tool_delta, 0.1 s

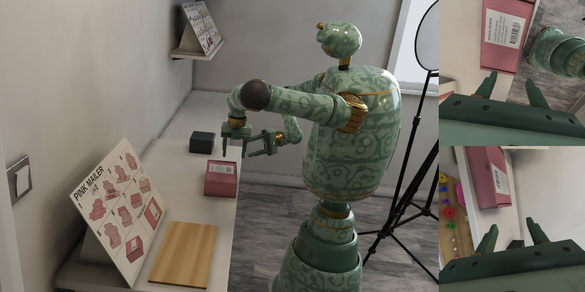R 176 634 1584, -93 27 -23, -27 -96 -6, 60. L 96 580 1373, -1 100 0, 100 1 -4, 60. Base. Camera 1551, 3 37 93, 100 -7 0

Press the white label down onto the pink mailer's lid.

R492501495500501500500 L491501494499500500500 B500500500
